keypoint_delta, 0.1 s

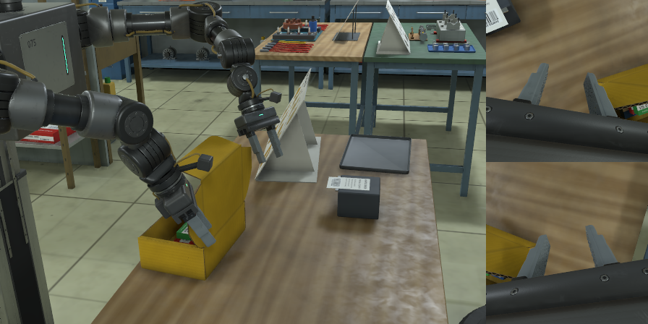R -89 546 988, 49 87 9, 18 0 -98, 51. L 53 545 1389, 32 86 -38, -76 0 -65, 51. Base. Camera 726, -1 37 93, 100 3 0

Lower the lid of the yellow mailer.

R477500510501500498498501498 L485500507497500500498500498 B500500500
